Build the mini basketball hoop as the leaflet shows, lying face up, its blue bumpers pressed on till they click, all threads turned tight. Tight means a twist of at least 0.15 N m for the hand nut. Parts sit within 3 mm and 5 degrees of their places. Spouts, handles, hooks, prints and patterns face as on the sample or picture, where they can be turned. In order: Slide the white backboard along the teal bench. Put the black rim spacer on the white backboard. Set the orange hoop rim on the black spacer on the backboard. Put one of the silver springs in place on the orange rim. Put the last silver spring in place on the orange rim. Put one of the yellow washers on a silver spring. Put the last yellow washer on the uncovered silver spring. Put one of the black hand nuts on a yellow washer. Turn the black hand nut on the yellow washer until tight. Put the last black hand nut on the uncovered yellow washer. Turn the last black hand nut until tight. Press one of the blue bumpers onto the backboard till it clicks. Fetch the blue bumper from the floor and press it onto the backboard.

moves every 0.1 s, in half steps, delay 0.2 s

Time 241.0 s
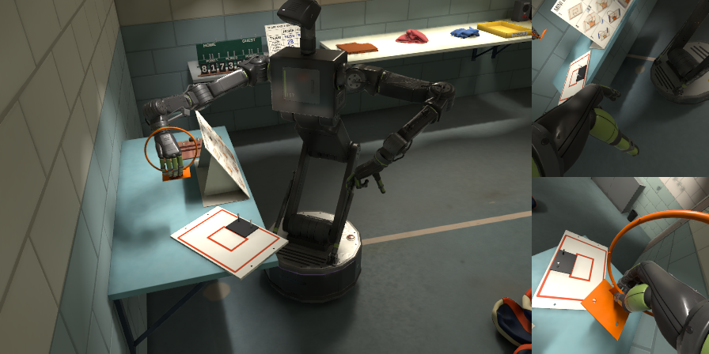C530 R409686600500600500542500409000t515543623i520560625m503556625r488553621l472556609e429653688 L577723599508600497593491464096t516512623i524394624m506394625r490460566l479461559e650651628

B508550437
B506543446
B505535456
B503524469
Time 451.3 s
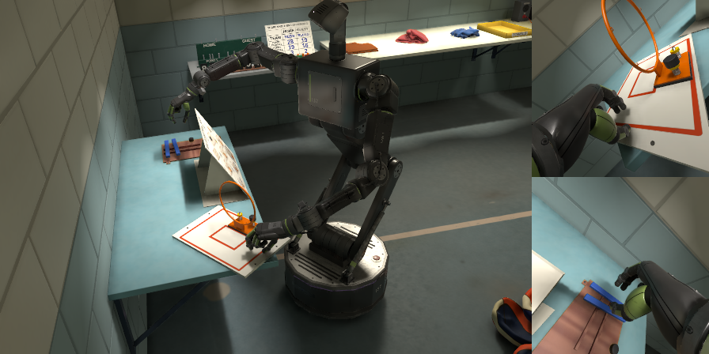C530 R384708757487599495406486470032t515523624i524570625m506570626r490540566l478539560e481641792 L478744554460591504591540491030t515475624i524431625m506430625r490460566l478461559e579698590

R510566579504514491500 Lt500511502
R513568577504514489500
R511566573502514488500
R509558565504512491500
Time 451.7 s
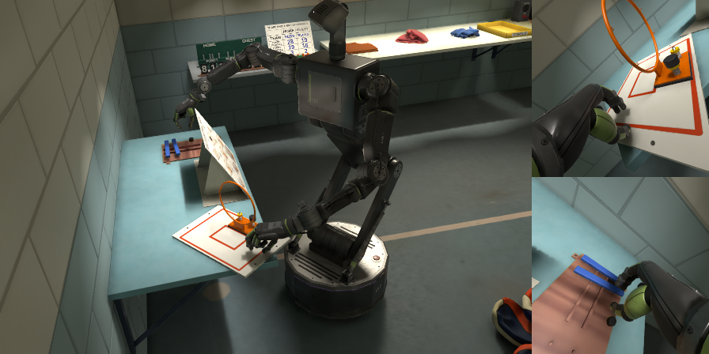C530 R386721772493600497403493478032t515523624i524570625m506570626r490540566l478539560e480642791 L478744554460591504591540491030t515475624i524431625m506430625r490460566l478461559e579698590

R507542550503510492500
R505524529
R504508511502502498500
R502500500
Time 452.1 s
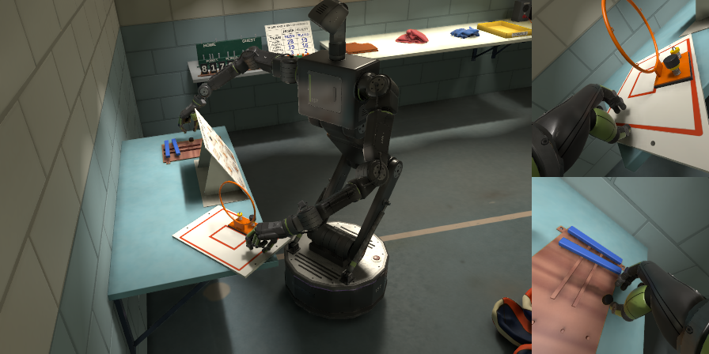C530 R388733785500600499401500486032t515523624i524570625m506570626r490540566l478539560e477646789 L478744554460591504591540491030t515475624i524431625m506430625r490460566l478461559e579698590

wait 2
Lt500511501
hold
R501498492
hold
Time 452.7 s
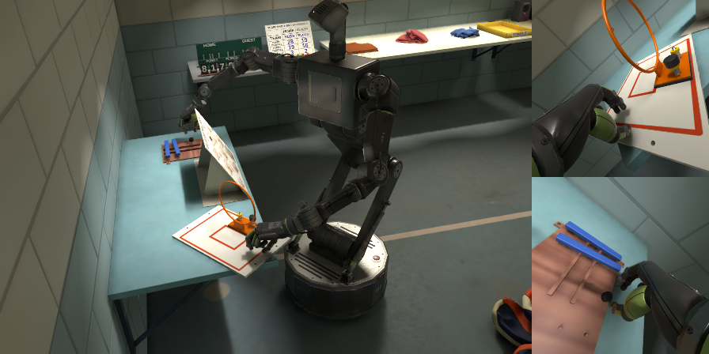C530 R388734786500600500401500486032t515523624i524570625m506570626r490540566l478539560e477647789 L478744554460591504591540491030t515475624i524431625m506430625r490460566l478461559e579698590

hold
hold
Re502512502
Re513518504 Lt499511501
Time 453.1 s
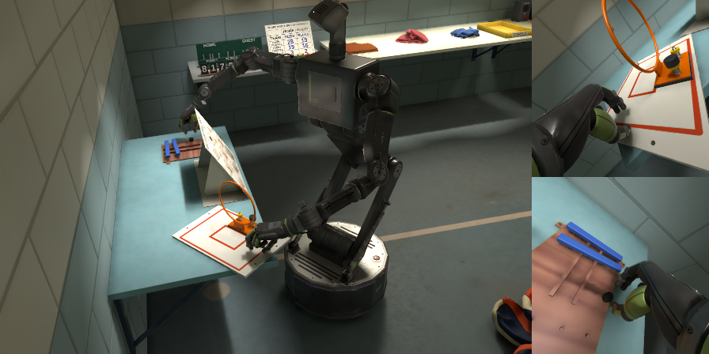C530 R388734785500600500401500486032t515523624i524570625m506570626r490540566l478539560e477647789 L478744554460591504591540491030t515475624i524431625m506430625r490460566l478461559e579698590

Re513530506
R503498496e517530505
Re515538505
R501496496498500500500e514540502 Lt499510502
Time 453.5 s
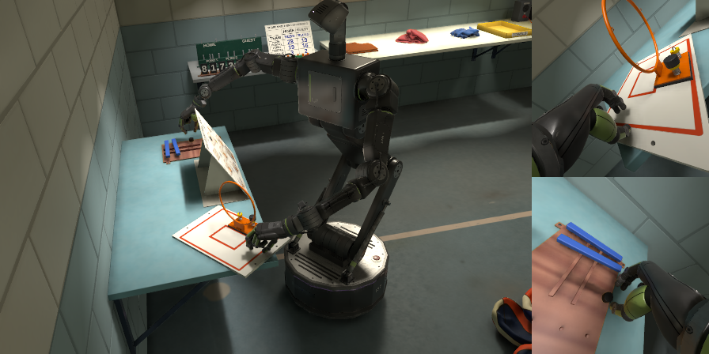C530 R388734786500600500401500486032t515523624i524570625m506570626r490540566l478539560e480652790 L478744554460591504591540491030t515475624i524431625m506430625r490460566l478461559e579698590

R501498496e518546499
Re515546497
Re513546494
R501498496e512548492
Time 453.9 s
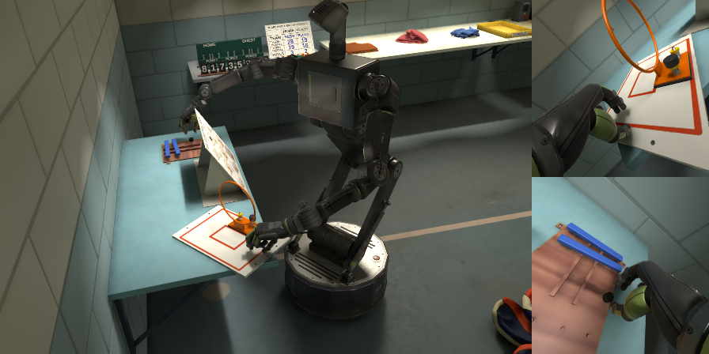C530 R388734786501600499401500487032t515523624i524570625m506570626r490540566l478539560e483659791 L478744554460591504591540491029t515475624i524431625m506430625r490460566l478461559e579698590

R499496496e510550488
Re509552483 Lt499511501
Re505552481
R501498496502500500500e504550476
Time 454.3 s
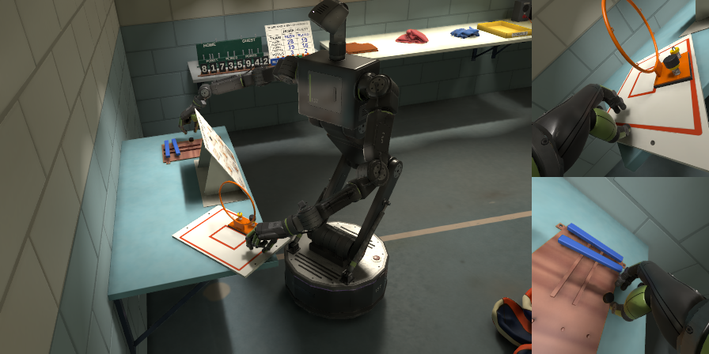C530 R388734785501600499401500487032t515523624i524570625m506570626r490540566l478539560e486672788 L478744554460591504591540491029t515475624i524431625m506430625r490460566l478461559e579698590

R499500496e501548474
R499512496500494500500e494534477 Lt499512501
R500530498500488500500e491520482
R500532498500488500500
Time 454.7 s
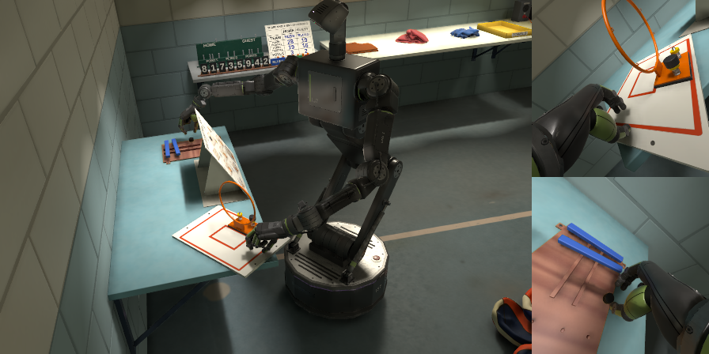C530 R388735785501600499401501485032t515523624i524570625m506570626r490540566l478539560e486681783 L478744554460591504591540491029t515475624i524431625m506430625r490460566l478461559e579698590

R501530496500492500500
R501526496
R500524498
R500514498
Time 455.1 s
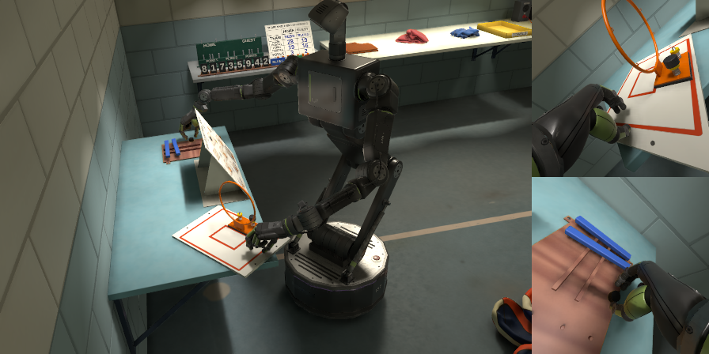C530 R388742785501600499402500479032t515523624i524570625m506570626r490540566l478539560e485683781 L478744554460591504591540491030t515475624i524431625m506430625r490460566l478461559e579698590

hold
hold
Rt500505500i500495500m500495500
hold
Ri500495500m500494500
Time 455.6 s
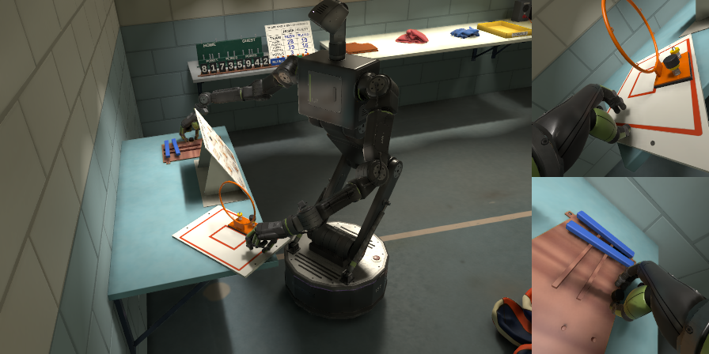C530 R388744785501600499402500479032t515524624i524570625m506570626r490540566l478539560e484684780 L478744554460591504591540491029t515475624i524431625m506430625r490460566l478461559e579698590

Rt500504500i500495500m500494500
Rt500504500i500495500m500494500
Rt500499500i500495500m500499499
Ri500495500m500500499
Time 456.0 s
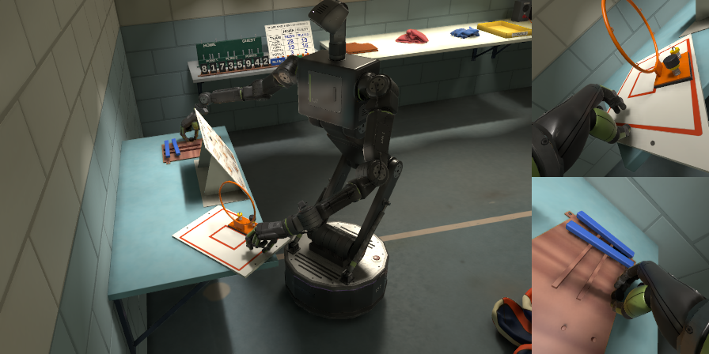C530 R388744785501600499402500479020t515528624i524563626m506563626r490540566l478539560e484684780 L478744554460591504591540491030t515475624i524431625m506430625r490460566l478461559e579698590

Ri500494500
Rt501504499i500499499m500498499 Lt500512501
Rt501510498i499498499m500496499r500500499l501501499
Rt501510498r500500497l501501497
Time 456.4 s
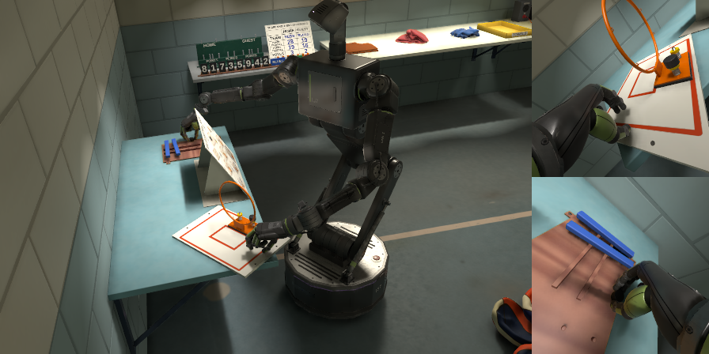C530 R388744785501600499402500479020t515526624i524559626m506563625r490540566l478539560e484684780 L478744554460591504591540491030t515475624i524431625m506430625r490460566l478461559e579698590

Rt501510498i499496499m500495499
Rt500510497i499495498m500493497r500500497
Rt500511497i499494498r500500497l501500498
Rl501500498 Lt500511501
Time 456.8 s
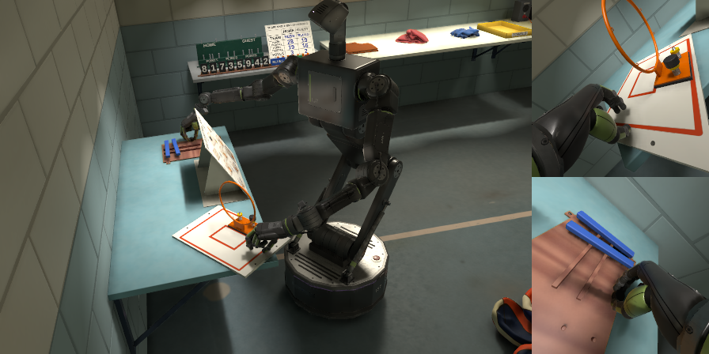C530 R388744785501600499402500479016t515530624i523559625m506563626r490540564l479540557e484684780 L478744554460591504591540491030t515475624i524431625m506430625r490460566l478461559e579698590

Ri500496498r500500497l500500498
Rr500500497l500500498
Rt501509498i499497499m499494498
Rt500504499i499499500m500498499r500500501l501500500
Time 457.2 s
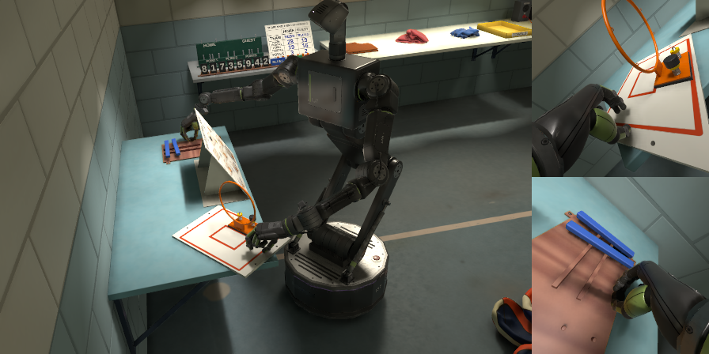C530 R388744785501600499402500479015t515530624i523558625m507562625r490540561l479540555e484684780 L478744554460591504591540491030t515476624i524431625m506430625r490460566l478461559e579698590

Rt500499500i499501501m500501500l500500501
Rt500497500i500503500m501503500
Rt500495500i500505500m500505500l500500501 Lt499510501
Rt500493500i500512500m500507500r500500502l500500502
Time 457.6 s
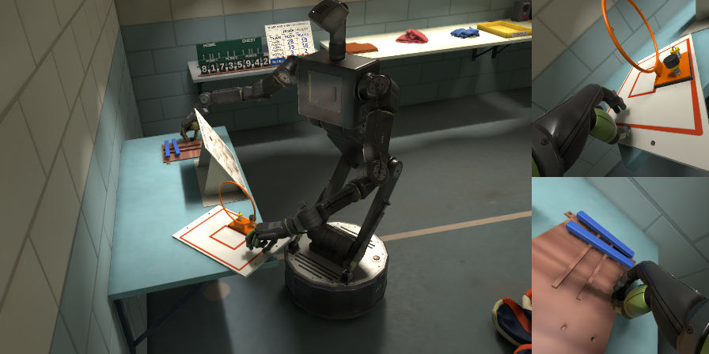C530 R388744785501600499402500479018t515528624i523559625m507564625r490540560l479540554e484684780 L478744554460591504591540491030t515476624i524431625m506430625r490460566l478461559e579698590

Rt500496500i500510500r500501503l501499503 Lt499510502
Rt500499500m500503500r500501503
Rr500500503l501499502
R502498500l500500502
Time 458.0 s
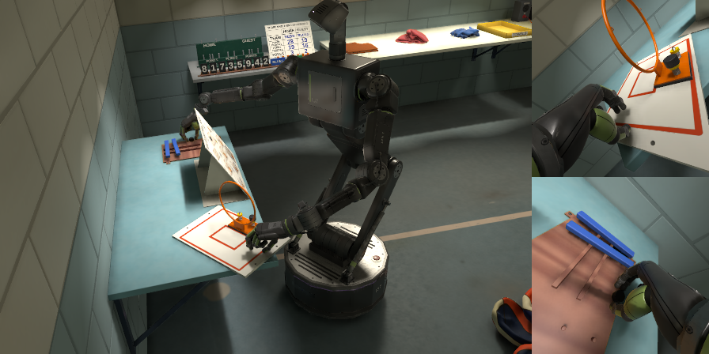C530 R388744785501600499402500479033t515523624i523570625m507570625r490540563l479539557e484684780 L478744554460591504591540491030t515475624i524431625m506430625r490460566l478461559e579698590

Rr500500502
R502498502
R502498502
hold
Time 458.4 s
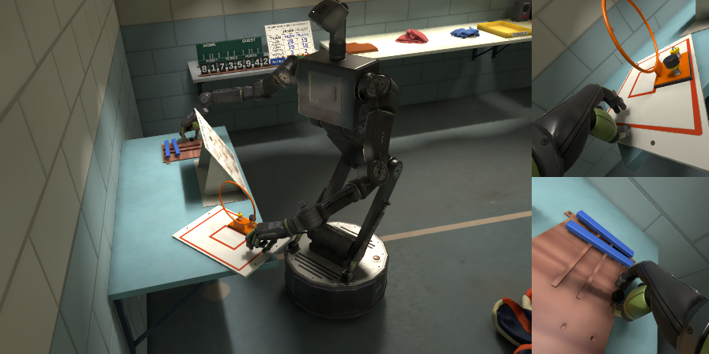C530 R388744785501600499402500479032t515523624i523570625m507571625r490540565l479539559e484684780 L478744554460591504591540491029t515475624i524431625m506430625r490460566l478461559e579698590

hold
Rt500504500i501497500m500495500
hold
Rt500504500i500496500m500495500
Rt500504500i500496500m500495500
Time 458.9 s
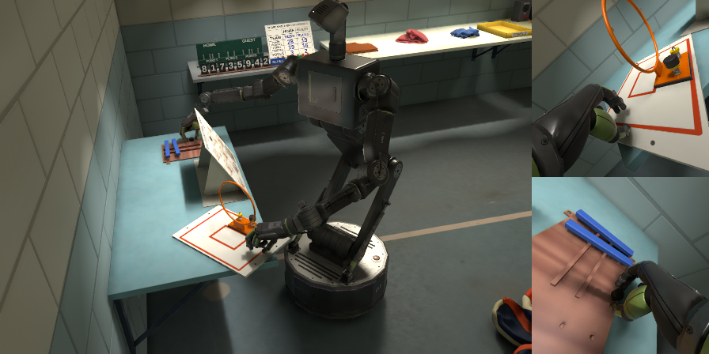C530 R388744786501600499402500479029t515525624i524569625m507568625r490540566l479539559e484684780 L478744554460591504591540491029t515475624i524431625m506430625r490460566l478461559e579698590

Ri500496500m500495500
Rt500504500i500496500m500495500
Rt500499500i500496500m500500499 Lt499511501
Ri500496500
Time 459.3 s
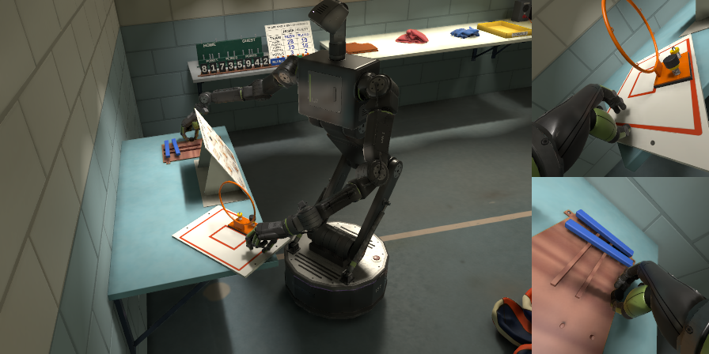C530 R388744786501600499402500479021t515528624i524564625m507563626r490540566l479539559e484684780 L478744554460591504591540491029t515475624i524431625m506430625r490460566l478461559e579698590

Ri500496500 Lt499512501
Rt500504499i499500500m499498500
Rt501510498i499499499m499496499r500500498l500500499
Ri499498499r500500497l501500497
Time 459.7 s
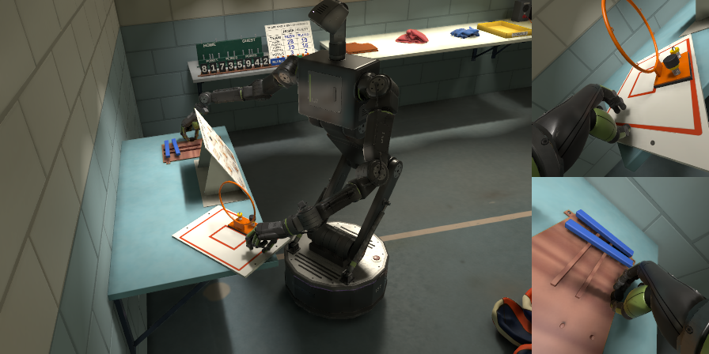C530 R388744786501600499402500479020t515527624i524561625m507564625r490540566l479539559e484684780 L478744554460591504591540491029t515475624i524431625m506430625r490460566l478461559e579698590

Rt500507499m500496499
Rt500508498i500495499m500495498r500500497
Rt500509498m500494498r500500497l501500497
Rt500511497i499495498
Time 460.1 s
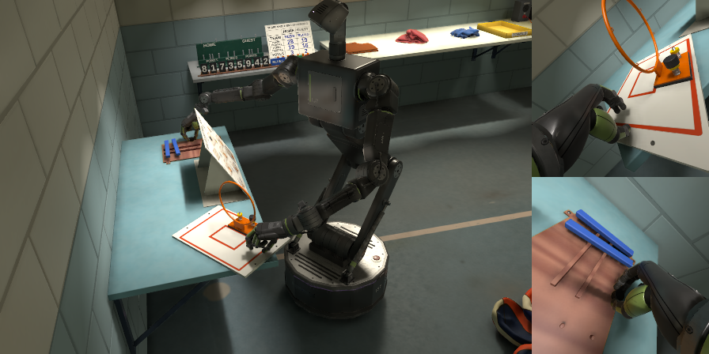C530 R388745786501600499402500479017t515530624i523561625m506563625r490540563l479539557e484684780 L478744554460591504591540491029t515475624i524431625m506430625r490460566l478461559e579698590

Rt500512497m500493498r500500497
Ri499495499r500500497l500500498
Rm500492497
R500494498
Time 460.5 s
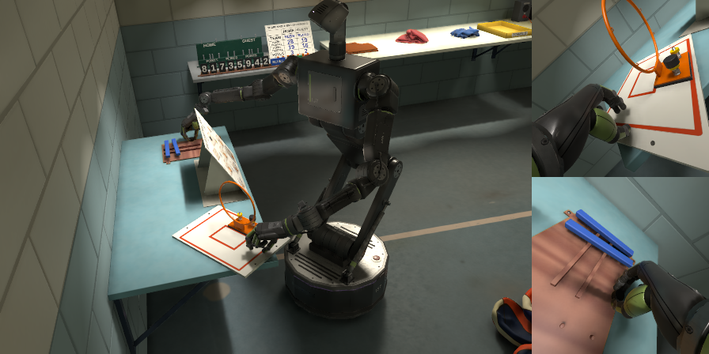C530 R388745786501600499402500479016t515530624i523560624m506563625r491540560l480539554e484684780 L478744554460591504591540491030t515475624i524431625m506430625r490460566l478461559e579698590

R502480498r499501498l500501499
R503464496
R503454492
R502448488i499496498r500501499l500501499
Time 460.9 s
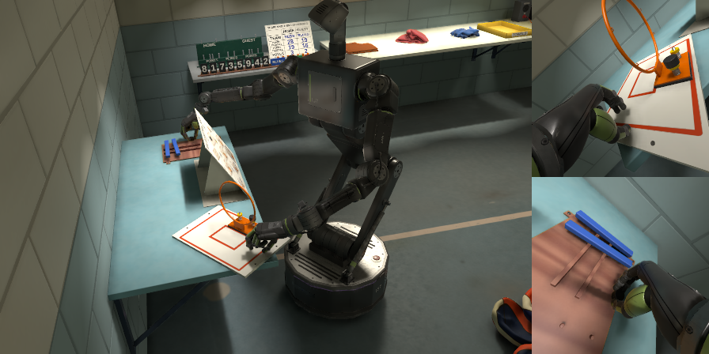C530 R389742786501600499402500479016t515530624i524559625m506562625r490540557l479540552e485683781 L478744554460591504591540491030t515475624i524431625m506430625r490460566l478461559e579698590

R499440471501496504500
R498434453500492510500
R499426437502490513500r500502499l500501499e515498509 Lt500511501
R498422429504490513500e509498506
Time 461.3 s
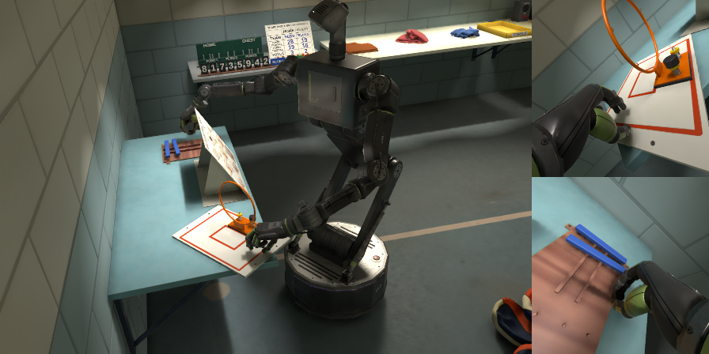C530 R389731782498600499403498477016t515530624i524559625m506562625r490541556l478541551e488680785 L478744554460591504591540491030t515475624i524431625m506430625r490460566l478461559e579698590

R498420422504488513500e503494505
R500422423502488513500e497492504
R500422421504488513500e493490503
R502424421504488513500e487488502
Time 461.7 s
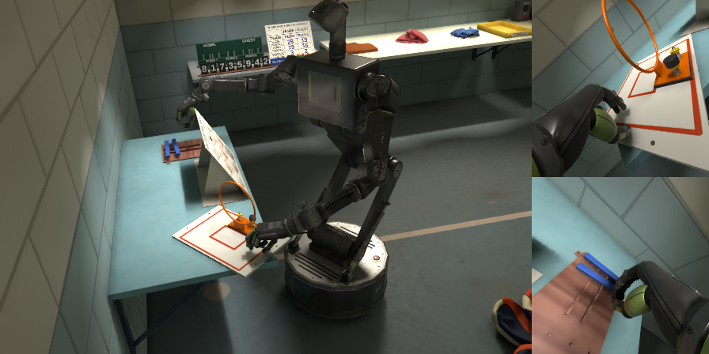C530 R388714767488599501406489469016t515530624i524559625m506562625r490543556l478542550e490679786 L478744554460591504591540491030t515475624i524431625m506430625r490460566l478461559e579698590

R504426419504488513500e484488499
R507428416504488511500e478484498
R509428414503488509500e472478497
R511432415503488509500e468476494
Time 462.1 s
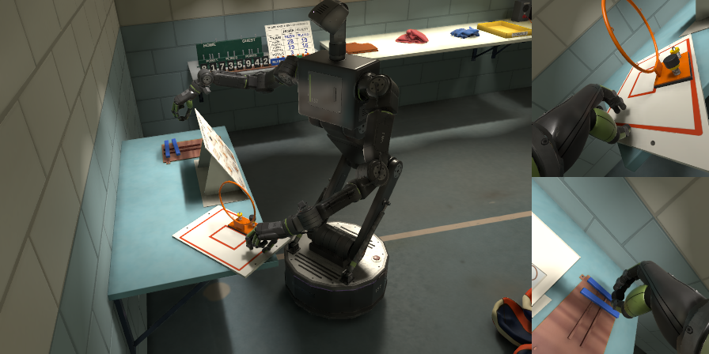C530 R388700753479598503409482462016t515530624i524559625m506562625r490543556l478542550e488677786 L478744554460591504591540491030t515475624i524431625m506430625r490460566l478461559e579698590

R515436413505488509500e468474494
R520440410505488509500e467470494
R526444409503488507500e463466491
R530448410503488505500e463454493
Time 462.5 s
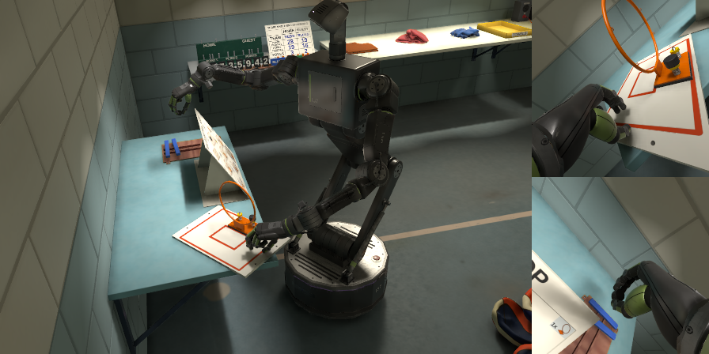C530 R391684732471596504415477452016t515530624i524559625m506562625r490543556l478542550e479670785 L478744554460591504591540491030t515475624i524431625m506430625r490460566l478461559e579698590

R535454409502490502500e461440493
R539458405502488502500e459440489
R545466406502488500500e458444482
R549472407500490498500e459440479
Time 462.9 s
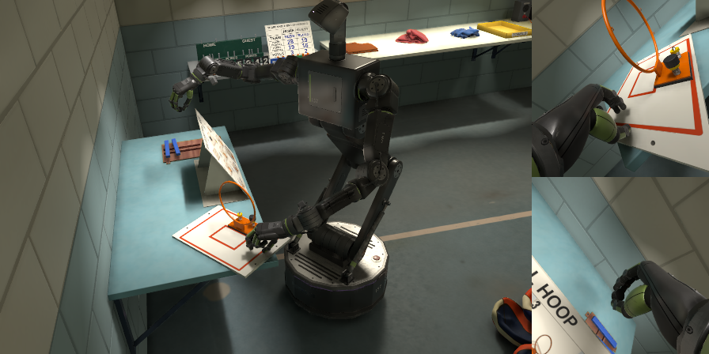C530 R396674715468595504420475446016t515530624i524559625m506562625r490543556l478542550e473662784 L478744554460591504591540491030t515475624i524431625m506430625r490460566l478461559e579698590

R553478408500490498500i499497499m500491496
R555484408500488498500
R559490409499490496500
R560496411499492494500t500513496m499491496 Lt499510501
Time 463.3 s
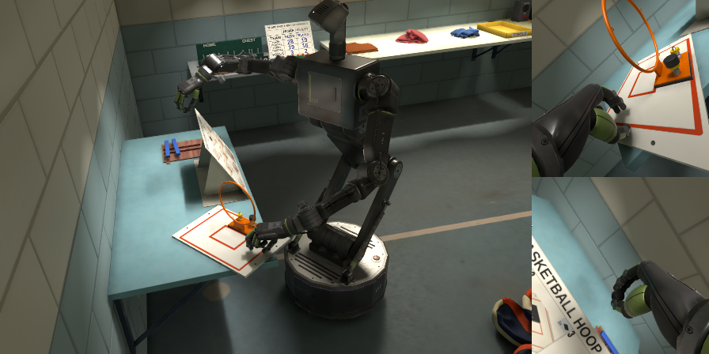C530 R408668693467595502425475439016t515530624i523560625m507562625r490543556l478542550e462646777 L478744554460591504591540491030t515475624i524431625m506430625r490460566l478461559e579698590

R562502414499492494500i500496499
R562508414499492494500t500515496m499490496
R564514414497492493500i499495499 Lt499511502
R563522418497494493500t500516495m500489495
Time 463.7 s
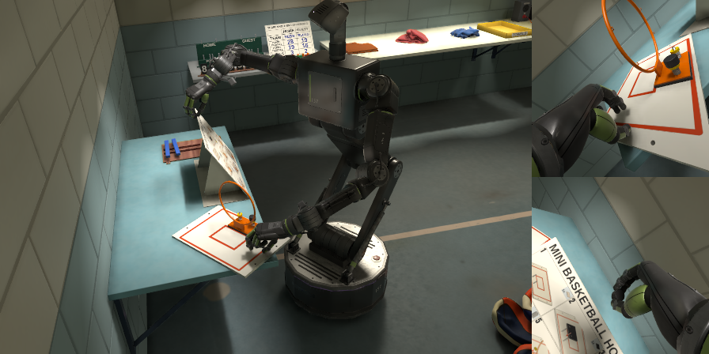C530 R421668674471596500428478434016t515530624i524560625m506562625r490543556l478542550e453632765 L478744554460592504591540491029t515475624i524431625m506430625r490460566l478461559e579698590

R563530420497496493500
R562534424499496492500i499495498
R557536431499498492500e477472413
R547536443499500494500e483480422
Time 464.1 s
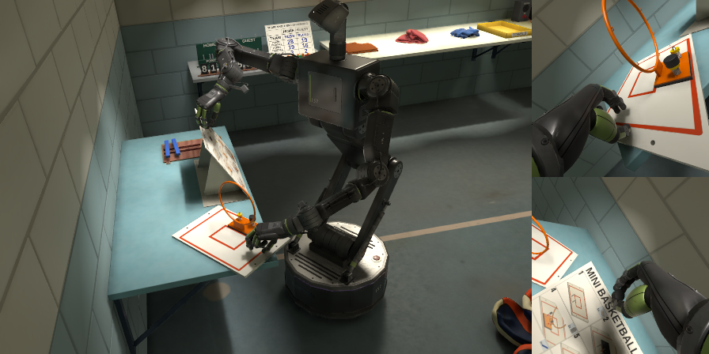C530 R432673658475597497430480432015t515530624i523559625m506562625r490543556l478542550e447625752 L478744554460591504591540491029t515475624i524431625m506430625r490460566l478461559e579698590

R534530457499500496500e488492441
R524524470499500496500e494498456 Lt498511501
R526528466499500496500e493500450 Lt498512501
R534542455499502494500e492506432
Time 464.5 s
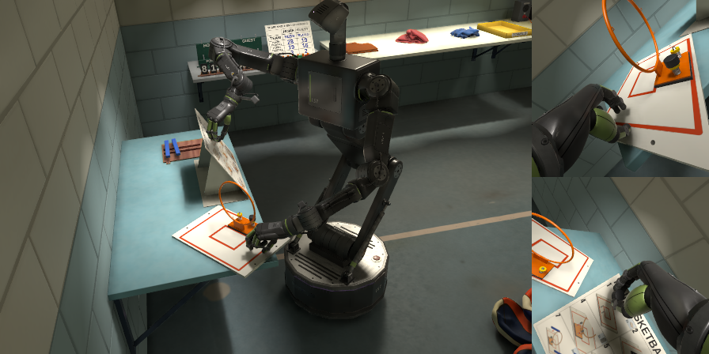C530 R443681646480598497429483431015t515530624i523559625m506562625r490543556l478542550e444621735 L478744554460591504591540491029t516474624i524431625m506430625r490460566l478461559e579698590

R540556444499502492500e493516413
R541568440499504492500e496526406
R539574440500506490500e500534407
R535580441502506490500e503544413
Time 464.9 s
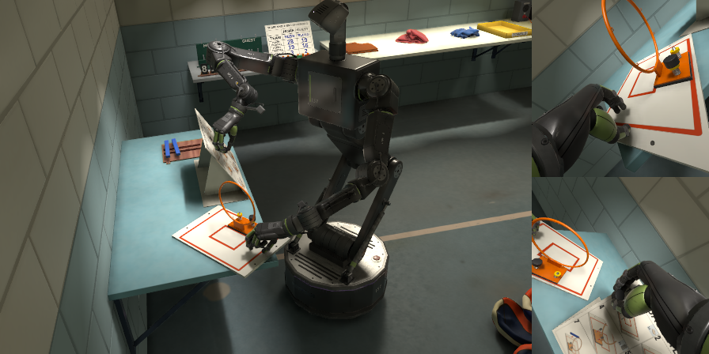C530 R451692635485599496428487432015t515530624i523559625m506562625r490543556l478542550e442624715 L478744554460591504591540491029t515475624i524431625m506430625r490460566l478461559e579698590

R528584444502506488500e508550420
R522586445502506488500e513554425
R516586446504508489500e516556432
R512584443504508491500e522560433
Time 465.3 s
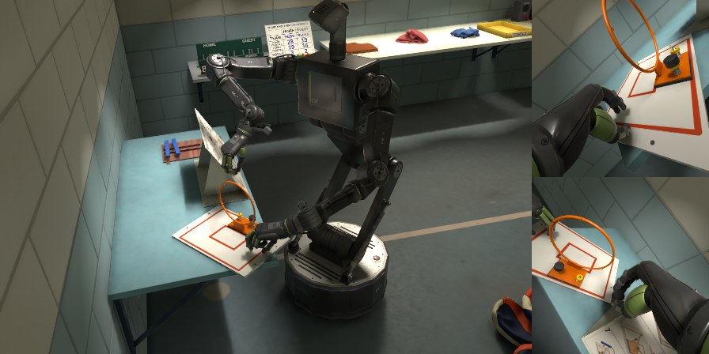C530 R458710622493600499423494436015t515530624i523559625m506562625r490543556l478542550e444634697 L478744554460591504591540491029t515475624i524431625m506430625r490460566l478461559e579698590

R509562428501504492500e528546432 Lt499513501
R503538417
R497528435i499496499 Lt499513502
R498534467
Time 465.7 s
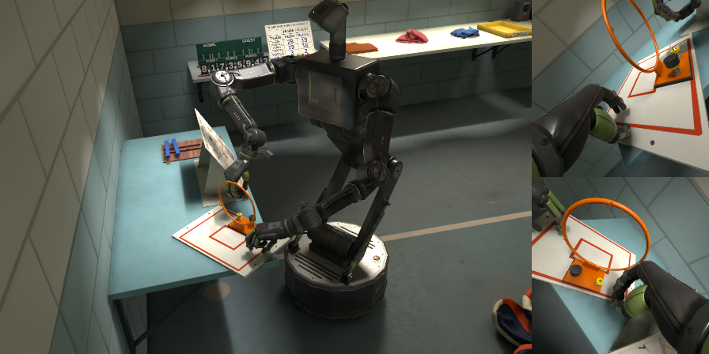C530 R460726607500600501421501439015t515530624i523559625m506562625r490543556l478542550e450644682 L478744554460591504591540491029t515474624i524431625m506430625r490460566l478461559e579698590

R500524490
hold
R498498502500502500500 Lt499514501
R498498502500502500500
